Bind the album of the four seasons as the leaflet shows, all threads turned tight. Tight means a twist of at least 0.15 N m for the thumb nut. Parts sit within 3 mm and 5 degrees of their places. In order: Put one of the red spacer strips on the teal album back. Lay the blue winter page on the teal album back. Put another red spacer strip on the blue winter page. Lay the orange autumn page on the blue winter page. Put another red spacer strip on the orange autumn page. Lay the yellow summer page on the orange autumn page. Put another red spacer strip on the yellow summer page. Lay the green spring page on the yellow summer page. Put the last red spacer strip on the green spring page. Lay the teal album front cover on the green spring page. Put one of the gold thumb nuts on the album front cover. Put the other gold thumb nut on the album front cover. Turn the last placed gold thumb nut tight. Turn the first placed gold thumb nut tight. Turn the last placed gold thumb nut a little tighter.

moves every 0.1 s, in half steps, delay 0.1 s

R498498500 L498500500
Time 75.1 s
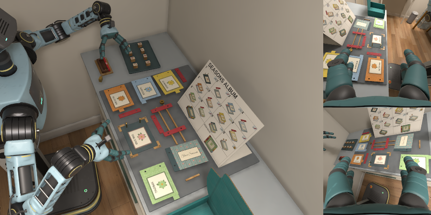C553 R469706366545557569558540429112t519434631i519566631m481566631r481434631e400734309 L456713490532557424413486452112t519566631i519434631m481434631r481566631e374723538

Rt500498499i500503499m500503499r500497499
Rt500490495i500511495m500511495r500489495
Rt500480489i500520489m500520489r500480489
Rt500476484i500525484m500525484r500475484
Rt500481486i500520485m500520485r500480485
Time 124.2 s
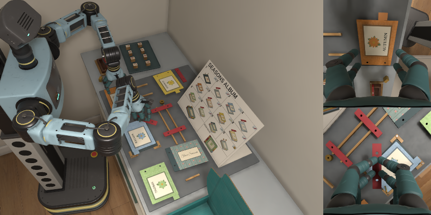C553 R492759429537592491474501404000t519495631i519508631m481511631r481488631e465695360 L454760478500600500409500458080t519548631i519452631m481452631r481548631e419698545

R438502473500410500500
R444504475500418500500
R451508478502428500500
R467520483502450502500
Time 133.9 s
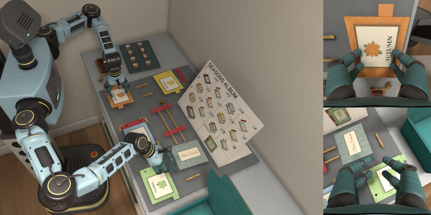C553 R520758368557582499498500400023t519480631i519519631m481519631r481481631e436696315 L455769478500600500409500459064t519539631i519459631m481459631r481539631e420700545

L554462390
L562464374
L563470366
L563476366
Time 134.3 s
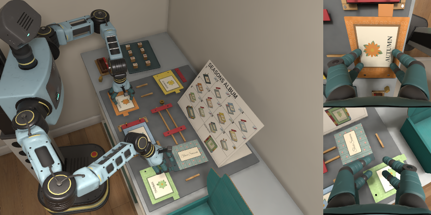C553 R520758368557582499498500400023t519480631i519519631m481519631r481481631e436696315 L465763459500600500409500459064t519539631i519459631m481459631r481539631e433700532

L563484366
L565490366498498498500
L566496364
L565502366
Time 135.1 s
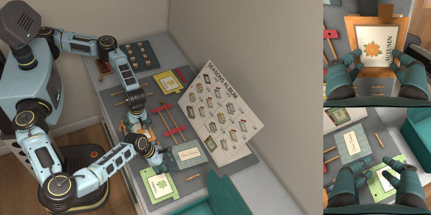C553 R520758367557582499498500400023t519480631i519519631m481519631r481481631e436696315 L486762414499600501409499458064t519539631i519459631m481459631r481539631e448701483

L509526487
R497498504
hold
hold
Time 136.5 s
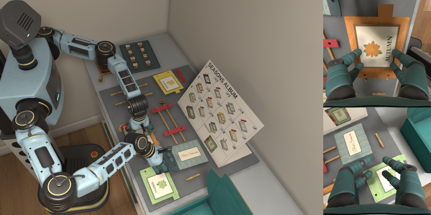C553 R520758368557582499498500400023t519480631i519519631m481519631r481481631e436696315 L488766411500600500409500459064t519539631i519459631m481459631r481539631e447703476

L480500539500498500500
L482500537
L486500530
L490498520
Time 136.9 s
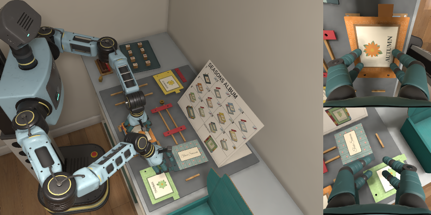C553 R520758368557582499498500400023t519480631i519519631m481519631r481481631e436696315 L486766417500600500409500458064t519539631i519459631m481459631r481539631e448703483

L491498513
hold
L497500504
L498502502
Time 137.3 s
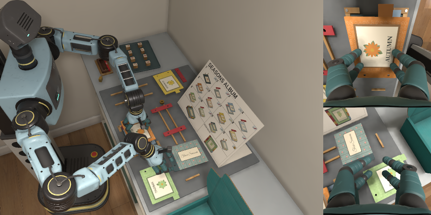C553 R520758368557582499498500400023t519480631i519519631m481519631r481481631e436696315 L485766419500600500409500458064t519539631i519459631m481459631r481539631e448703486

L498506502
L498506502
L498508502
L498510502
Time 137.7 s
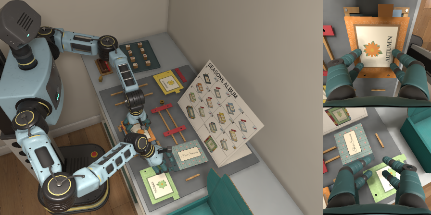C553 R520758368557582499498500400023t519480631i519519631m481519631r481481631e436696315 L485767419500600500409500458064t519539631i519459631m481459631r481539631e448703486

L498510502
L500508500
hold
L500504502
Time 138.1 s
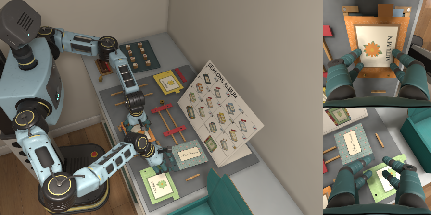C553 R520758368557582499498500400023t519480631i519519631m481519631r481481631e436696315 L485769419500600500409500458064t519539631i519459631m481459631r481539631e448704486

L497502504
L497502505
L495502505
L493502503
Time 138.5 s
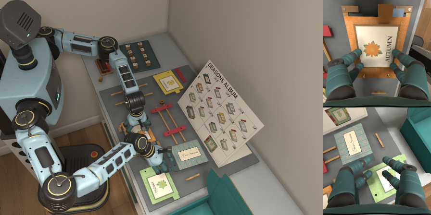C553 R520758368557582499498500400023t519480631i519519631m481519631r481481631e436696315 L485769419500600500409500458064t519539631i519459631m481459631r481539631e448704486

L494502501
hold
L498502502
L498506502
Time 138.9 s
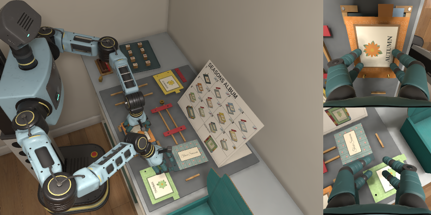C553 R520758368557582499498500400023t519480631i519519631m481519631r481481631e436696315 L485770419500600500409500458064t519539631i519459631m481459631r481539631e448704486

L498510502
L498512502
L498514502
L498514502
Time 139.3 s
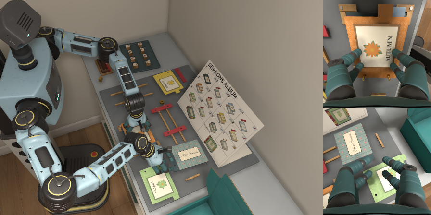C553 R520758368557582499498500400023t519480631i519519631m481519631r481481631e436696315 L485772419500600500409500458064t519539631i519459631m481459631r481539631e448705485

L498512502
L498510502
hold
hold
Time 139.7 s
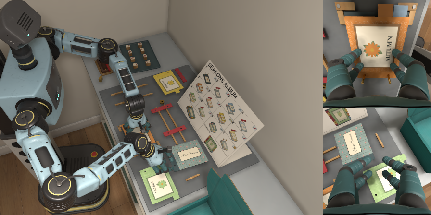C553 R520758368557582499498500400023t519480631i519519631m481519631r481481631e436696315 L485774419500600500409500458064t519539631i519459631m481459631r481539631e448706485

hold
Rt500501500i500499500m500499500r500501500 Lm500528495
Lt500488499i500521498m500521498r500481498
Lt500499500i500506500m500505500r500496500
Lt500507500i500495500m500495500r500507500
Lt500509500i500493500m500493500r500509500
Rm500501500 Lt500509500i500492500m500492500r500510500
Lt500504500i500495500m500495500
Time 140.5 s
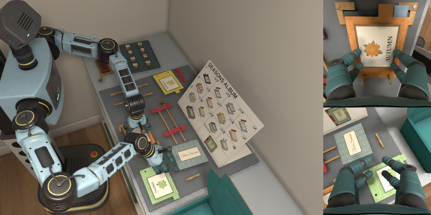C553 R520758368557582499498500400022t519481631i519519631m481518631r481481631e436696315 L485774419500600500409500458071t519544631i519457631m481457631r481543632e448707485

Li500498500m500498500r500502500
Lt500499500
Lr500499500
R497496505 L498496502
R499492524500496500500 L497474504
R500488549500488502500 L498450510498496498500
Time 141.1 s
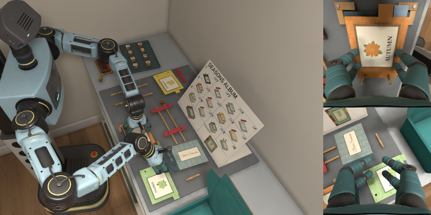C553 R520758368557582499498500400022t519481631i519519631m481519631r481481631e436696315 L485774419500600500409500458079t519548631i519452631m481452631r481548631e448707485

R502484582500480502500 L499432536493484495500
R504482605499474504500 L498430571485468491500
R504484625499470504500e562488557 L499442610480454488500
R504488635499466504500e564484566 L498454634477442483500
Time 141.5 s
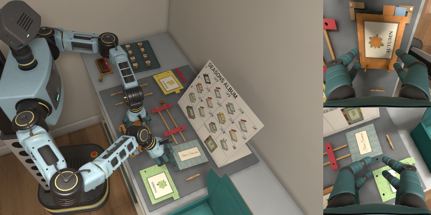C553 R520756379556583504507500400022t519481631i519519631m481519631r481481631e442695319 L485765424503600497413501450079t519548631i519452631m481452631r481548631e448702494

R503496641499464504500e565488574 L497466648475436481500
R503502639499464504500 L497474650476434477500
R503508627499468504500 L497480650479432473500
R502514613499472504500 L495488650483432472500
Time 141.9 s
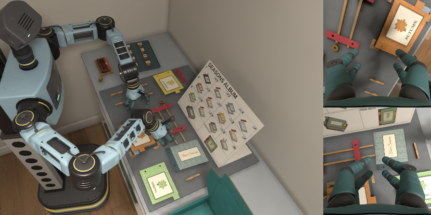C553 R522755403551585514528500404022t519481631i519519631m481519631r481481631e453693332 L485758448518597486436501423079t519548631i519452631m481452631r481548631e439700523

R502522582500478502500 L495494648485432471500
R500524553502486502500 L496500646490434469500
R499520524502492500500 L498504634494438470500e405502569
L497508620497444473500
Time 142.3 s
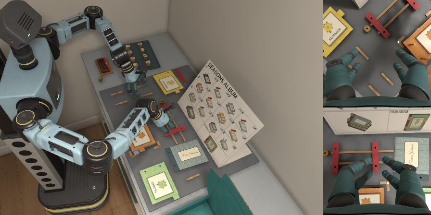C553 R522759420547586521541500409022t519481631i519519631m481519631r481481631e460695343 L486756474541590488473500404079t519547631i519452631m481452631r481548631e421701544

L497508595498454477500
R498500498 L498508571499466484500
L498506540500480490500
L498502518
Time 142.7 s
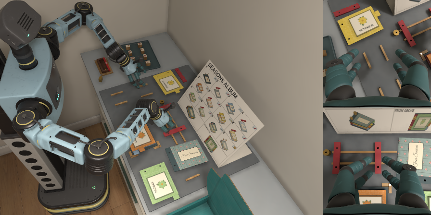C553 R522760421546586522543500410022t519481631i519519631m481519631r481481631e460696344 L486757492556583501502499400079t519547631i519452631m481452631r481548631e408702551

hold
hold
hold
hold
L498500498
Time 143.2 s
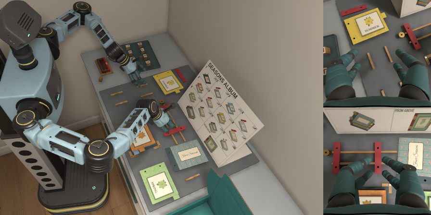C553 R522760421546586522543500410022t519481631i519519631m481519631r481481631e460696344 L486758495557582503506500400079t519547631i519452631m481452631r481548631e407702552

R498498498 L499500496
R499498496
hold
hold
hold
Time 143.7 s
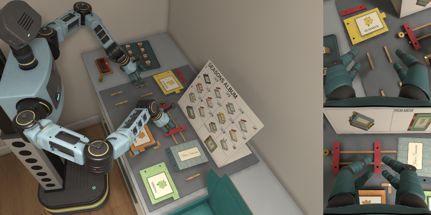C553 R522760421546586522543500409022t519481631i519519631m481519631r481481631e460696343 L486758494557582503506500400079t519547631i519452631m481452631r481548631e407702552

R513514507501500496500
R528530512504500493500
R540550516504500491500
R538560514504500489500
R525562509
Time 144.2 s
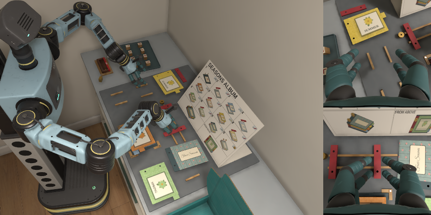C553 R527764423549584523543500410022t519481631i519519631m481519631r481481631e461698346 L486758494557582503506500400079t519547631i519452631m481452631r481548631e407702552

R511552504
R502532500
hold
hold
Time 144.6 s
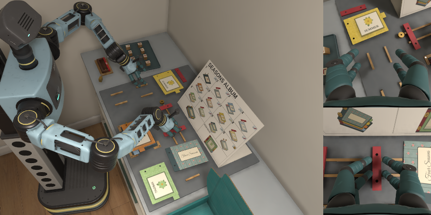C553 R530774424552582524543500409022t519481631i519519631m481519631r481481631e462704350 L486758494557582503506500400079t519547631i519452631m481452631r481548631e407702552

hold
hold
Rt500505500i500496500m500496500r500504500
hold
Rt500505500i500496500m500496500r500504500
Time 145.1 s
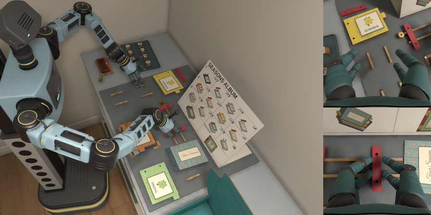C553 R530774424552582524542500409018t519483631i519517631m481518631r481483631e462704350 L486758494557582503506500400079t519547631i519452631m481452631r481548631e407702552

Rt500505500i500496500m500496500r500504500
Rt500505500i500496500m500496500r500504500
Rt500505500i500496500m500496500r500504500
Rt500505500i500496500m500496500r500505500
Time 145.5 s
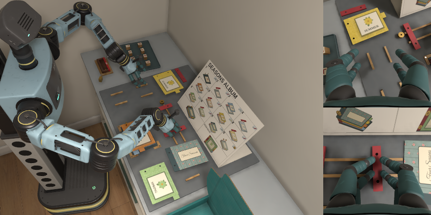C553 R530774424552582524542500409007t519489631i519513631m481514631r481487631e462704350 L486758494557582503506500400079t519547631i519452631m481452631r481548631e407702552

Rt500505500i500496500m500495500r500505500
Rt500504500i500496500r500505500
Rt500503500i500496500m500501500r500501500
R498498500i500496500m500500499r500500499
R498494498t500502499i500498499m500496498r500504498
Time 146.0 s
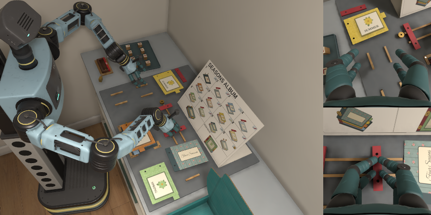C553 R530774424552582524542500409000t519495632i519509631m481512632r481490632e462704350 L486758494557582503506500400079t519547631i519452631m481452631r481548631e407702552

R498486498t500504498i500495498m500493498r500507498
R498474500r500507498
R498466500m500493498
R498462500
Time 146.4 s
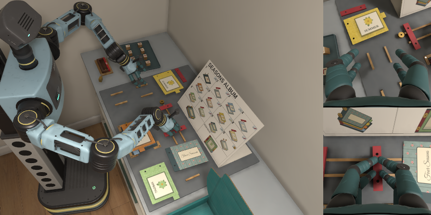C553 R530772424552582524542500409000t519495631i519508631m481512632r481490632e462703349 L486758494557582503506500400079t519547631i519452631m481452631r481548631e407702552

R498470500
R498482500
hold
hold
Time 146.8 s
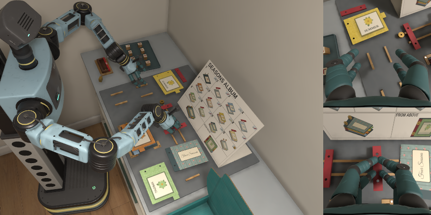C553 R530767424552582524542500409000t519495631i519508631m481512632r481490632e462701348 L486758494557582503506500400079t519547631i519452631m481452631r481548631e407702552

hold
R464482499e495484485
R427466498500502500500
R391460497i500496498
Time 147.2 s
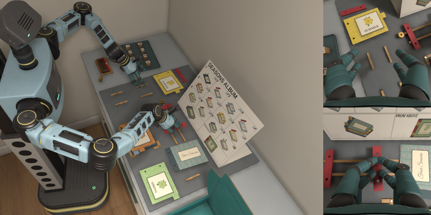C553 R529766424552582524542500409000t519495631i519508631m481512632r481490632e462700348 L486758494557582503506500400079t519547631i519452631m481452631r481548631e407702552

R374464497500502500500
R366472498500502500500
R362478497t500502498
R362488497498502500500e490496480
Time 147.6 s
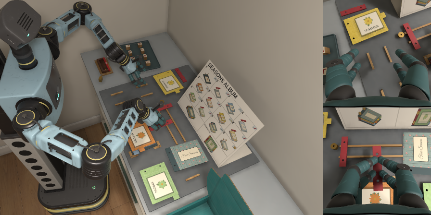C553 R509760424553582524541500409000t519495631i519508631m481512632r481490632e458697340 L486758494557582503506500400079t519547631i519452631m481452631r481548631e407702552

R364496497e494496489
R376502498i500497498
R396510498t500503499
R429522498
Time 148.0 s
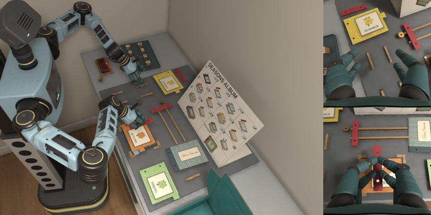C553 R486758423554581523541499409000t519495630i519508631m481512632r481490632e456696336 L486758494557582503506500400079t519547631i519452631m481452631r481548631e407702552

R462530498
R484524499
Rt500502499
hold
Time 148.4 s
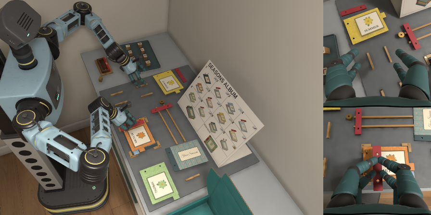C553 R477763423553582522540499409000t519495630i519508630m481512632r481490632e457699337 L486758494557582503506500400079t519547631i519452631m481452631r481548631e407702552

hold
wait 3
R499500516500502500500i500497499
R500502533
R499502545
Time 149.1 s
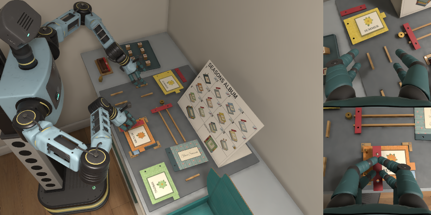C553 R477763424553582522540499409000t519495630i519508630m481512632r481490632e457700338 L486758494557582503506500400079t519547631i519452631m481452631r481548631e407702552

R499502545
R499502536
R497500524
R498500512 L498498498
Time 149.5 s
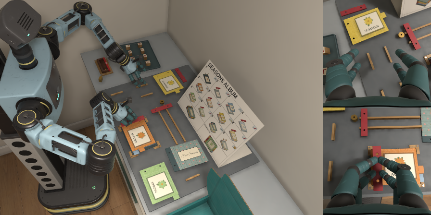C553 R477764431553582522540498408000t519495630i519508630m481512632r481490632e461701346 L486758494557582503506500400079t519547631i519452631m481452631r481548631e407702552

hold
R500502500
R500504498
R498506498
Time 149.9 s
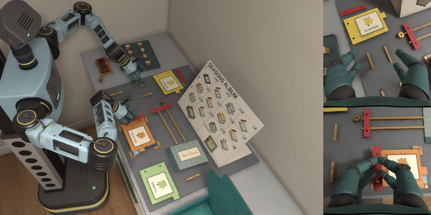C553 R477764433553582522540499408000t519495630i519508630m481512632r481490632e462701348 L486758494557582503506500400079t519547631i519452631m481452631r481548631e407702552

R498506498
R498506500
R498508500
R498510500
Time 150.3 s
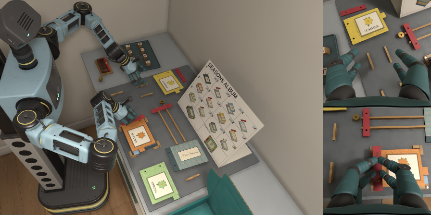C553 R477765433553582522540499408000t519495630i519508630m481512632r481490632e462702348 L486758494557582503506500400079t519547631i519452631m481452631r481548631e407702552

R498512500
R498512500
R498514500
R498516498
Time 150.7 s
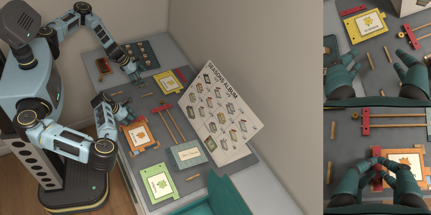C553 R477767433553582522540498408000t519495630i519508630m481512632r481490632e462703349 L486758494557582503506500400079t519547631i519452631m481452631r481548631e407702552

R498518498
R498518498
R496514499
R498508500
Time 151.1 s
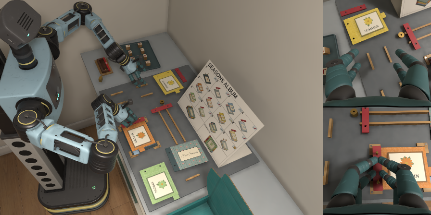C553 R477770433553582522540499408000t519495630i519508630m481512632r481490632e462705349 L486758494557582503506500400079t519547631i519452631m481452631r481548631e407702552

Re502496500
hold
hold
hold
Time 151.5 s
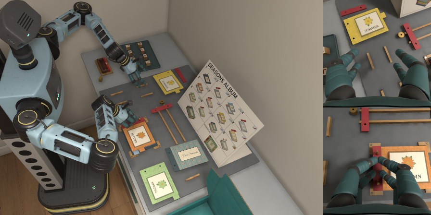C553 R477771433553582522540499408000t519495630i519508630m481512632r481490632e462705349 L486758494557582503506500400079t519547631i519452631m481452631r481548631e407702552

R498500498t500501500 L504494523501510506500
Rt500491502i500507501m500503500r500496500 L511490549501522515500t500496500i500506500m500506500r500494500
Rt500471503i500526503m500521501r500477501 L518486583503536525500t500500499i500500499m500499500r500501500
R498494500t500463501i500538501m500533500r500465500 L522486604504546533500t500495500i500507500m500507500r500493500
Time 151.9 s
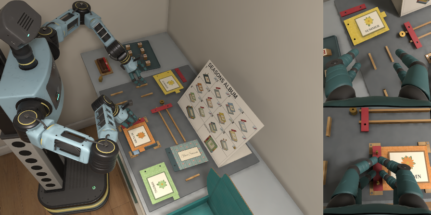C553 R477771433553582522540499408000t519494631i519509630m481512632r481490632e462705349 L487757498554584501501500400078t519547631i519453631m481453631r481547631e405701553

R498472500t500466499i500533500m500531499r500467499 L527488622507556538500t500502500i500498500m500498500r500501500
R505448495500504502500r500479498 L531492631510562541500
R533434478496524511500m500510498 L533498633516566542500
R563434460494546521500t500498499i500503499 L531506631520564541500t500501500
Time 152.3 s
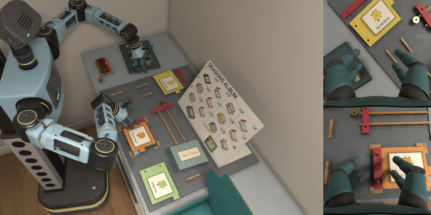C553 R477768433553582522539499408073t519455632i519544632m481543632r481457632e462703348 L491756518533594490470501405075t519546631i519455631m481455632r481545632e403698553

R591446441494568531500m500502500 L527512620522560535500
R606460429497580538500 L522516604522554531500
R615472425502588541500 L516514583520542522500
R618480421506588540500 L510512561517532516500
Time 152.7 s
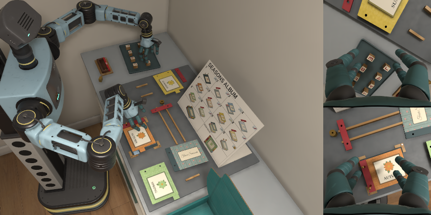C553 R491758424543590502506499400078t519453631i519547631m481547631r481453631e462698347 L496758540508599493437499422078t519547631i519453631m481453632r481546632e415698548

R618488421511588539500 L505506536513518509500
R616494421515588536500
R607502423518584532500
R596508429519574526500
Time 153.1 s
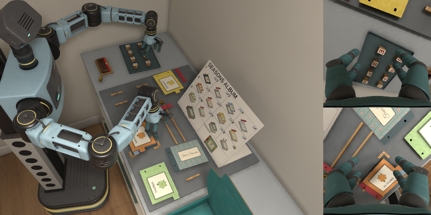C553 R512756410516598491454500411078t519453631i519547631m481547631r481453631e463698350 L497759548500600499427499432078t519547631i519453631m481453632r481546632e421698544

R574518445517556518500
R551524461513538509500
R525522478506520501500
hold
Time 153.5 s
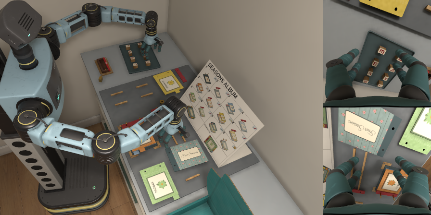C553 R526758401500600499424499435078t519453631i519547631m481547631r481453631e464700355 L498760548500600500427500432078t519547631i519453631m481453632r481546632e421698544

hold
hold
B500500499
R498500500 L498500498 B499500490
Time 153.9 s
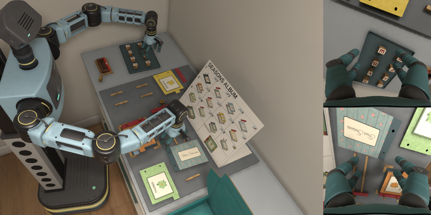C553 R527760399500600500422500437078t519453631i519547631m481547631r481453631e464701355 L497759548500600500427500432078t519547631i519453631m481453632r481546632e421698544

B497500473
R496500497500500500500 B496500455
B495500442
B494500437
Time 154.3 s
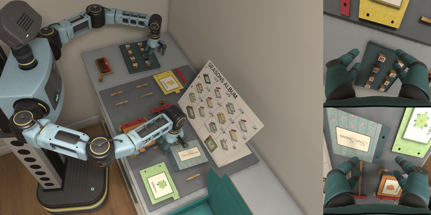C553 R524760389500600500418500443078t519453631i519547631m481547631r481453631e458701349 L505760539500600500422500437078t519547631i519453631m481453632r481546632e428698540

B494500439
B495500449
B496500464
B498500483
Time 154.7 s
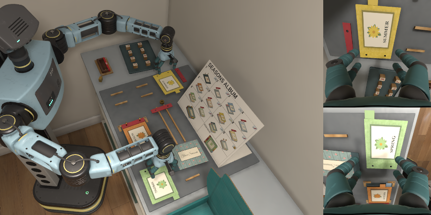C553 R512760363500600500409500458078t519453631i519547631m481547631r481453631e440701335 L519759514500600500413500451078t519547631i519453631m481453632r481546632e444698528

hold
hold
hold
hold
